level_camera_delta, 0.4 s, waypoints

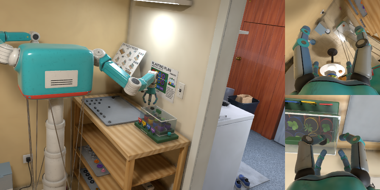R 137 682 1848, 2 100 1, 14 -1 99, 51, tips 0 -32 123, 31 0 123, 0 32 123, -33 0 123. L -755 506 1895, 0 100 0, 85 0 53, 126, tips 0 73 123, 73 0 123, 0 -73 123, -73 0 123. Base. Camera 872, 4 32 95, 99 -12 0

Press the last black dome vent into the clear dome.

R397520598500456476501t500499500i501500500m500501500r500500500 L500500501500500500500 B500500500
